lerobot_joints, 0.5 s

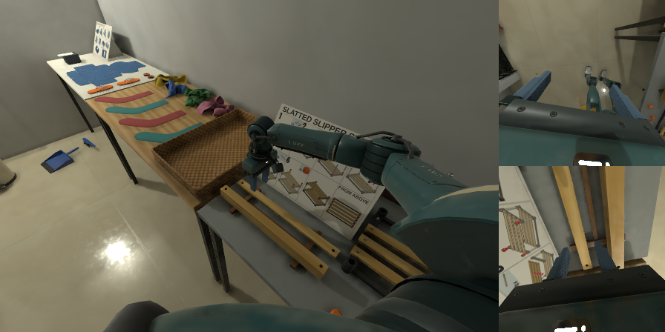R joints 61 41 -72 75 -110 84 12, 531 -276 895, -1 0 -100, -33 94 0, 46. L joints 117 68 -102 112 -76 98 -136, 399 319 1153, 0 0 -100, 0 -100 0, 110. Torso joints 482. Base. Camera 105 -36 1416, 67 -32 -67, -43 -90 0
{"right_j1.pos": 61.4, "right_j2.pos": 40.8, "right_j3.pos": -71.6, "right_j4.pos": 74.8, "right_j5.pos": -110.0, "right_j6.pos": 83.8, "right_j7.pos": 12.3, "right_grip.pos": 42, "left_j1.pos": 116.8, "left_j2.pos": 68.0, "left_j3.pos": -102.1, "left_j4.pos": 111.8, "left_j5.pos": -76.1, "left_j6.pos": 98.2, "left_j7.pos": -136.2, "left_grip.pos": 100, "t1.pos": 482.1, "forward.pos": 0.0, "left.pos": 0.0, "turn_left.pos": 0.0}

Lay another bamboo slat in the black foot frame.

{"right_j1.pos": 60.6, "right_j2.pos": 40.3, "right_j3.pos": -71.9, "right_j4.pos": 73.9, "right_j5.pos": -110.5, "right_j6.pos": 82.5, "right_j7.pos": 12.1, "right_grip.pos": 42, "left_j1.pos": 116.7, "left_j2.pos": 68.0, "left_j3.pos": -102.1, "left_j4.pos": 111.8, "left_j5.pos": -76.0, "left_j6.pos": 98.2, "left_j7.pos": -136.2, "left_grip.pos": 100, "t1.pos": 482.1, "forward.pos": 0.1, "left.pos": 0.1, "turn_left.pos": 0.0}
